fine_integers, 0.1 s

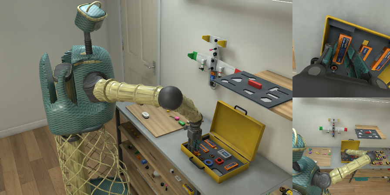R 657 -334 47, 0 -1 -100, 95 33 0, 30. Base. Camera 80 -1703 1188, 17 87 -46, 98 -20 -2
65740,-33398,4726,18210,25546,-87,3042,0,0,0

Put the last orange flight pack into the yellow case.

65655,-33362,3781,18202,25541,-64,0,5,0,3
